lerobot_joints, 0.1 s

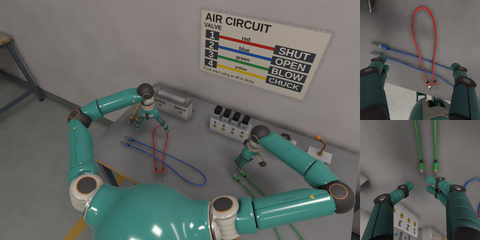R joints 91 105 -61 128 104 -76 -84, 404 -320 88, 12 9 -99, -66 75 -1, 24, tips 0 -21 146, 12 20 147, -12 20 147. L joints 109 58 -63 98 -81 101 -25, 506 136 129, 0 0 -100, 0 -100 0, 126, tips 0 75 145, 12 -74 147, -12 -74 147. Torso joints 414. Base. Camera -239 -180 1015, 67 16 -72, 19 -98 -4
{"right_j1.pos": 90.6, "right_j2.pos": 104.8, "right_j3.pos": -61.1, "right_j4.pos": 128.0, "right_j5.pos": 103.6, "right_j6.pos": -76.4, "right_j7.pos": -83.7, "right_grip.pos": 19, "right_thumb_x.pos": 0.0, "right_thumb_y.pos": -21.1, "right_thumb_z.pos": 145.7, "right_index_x.pos": 11.5, "right_index_y.pos": 20.2, "right_index_z.pos": 146.6, "right_middle_x.pos": -11.5, "right_middle_y.pos": 20.2, "right_middle_z.pos": 146.6, "left_j1.pos": 108.9, "left_j2.pos": 58.1, "left_j3.pos": -63.0, "left_j4.pos": 97.7, "left_j5.pos": -81.4, "left_j6.pos": 100.8, "left_j7.pos": -24.6, "left_grip.pos": 100, "left_thumb_x.pos": 0.0, "left_thumb_y.pos": 75.1, "left_thumb_z.pos": 145.4, "left_index_x.pos": 11.5, "left_index_y.pos": -74.1, "left_index_z.pos": 146.5, "left_middle_x.pos": -11.5, "left_middle_y.pos": -74.1, "left_middle_z.pos": 146.5, "t1.pos": 413.5, "forward.pos": 0.0, "left.pos": 0.0, "turn_left.pos": 0.0}

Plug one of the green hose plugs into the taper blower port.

{"right_j1.pos": 90.4, "right_j2.pos": 103.8, "right_j3.pos": -61.3, "right_j4.pos": 127.4, "right_j5.pos": 105.5, "right_j6.pos": -80.2, "right_j7.pos": -85.7, "right_grip.pos": 19, "right_thumb_x.pos": 0.0, "right_thumb_y.pos": -21.2, "right_thumb_z.pos": 145.7, "right_index_x.pos": 11.5, "right_index_y.pos": 19.9, "right_index_z.pos": 147.2, "right_middle_x.pos": -11.5, "right_middle_y.pos": 19.9, "right_middle_z.pos": 147.2, "left_j1.pos": 108.9, "left_j2.pos": 58.1, "left_j3.pos": -63.0, "left_j4.pos": 97.7, "left_j5.pos": -81.4, "left_j6.pos": 100.8, "left_j7.pos": -24.6, "left_grip.pos": 100, "left_thumb_x.pos": 0.0, "left_thumb_y.pos": 75.1, "left_thumb_z.pos": 145.4, "left_index_x.pos": 11.5, "left_index_y.pos": -74.1, "left_index_z.pos": 146.5, "left_middle_x.pos": -11.5, "left_middle_y.pos": -74.1, "left_middle_z.pos": 146.5, "t1.pos": 413.5, "forward.pos": -0.2, "left.pos": 0.2, "turn_left.pos": 0.0}
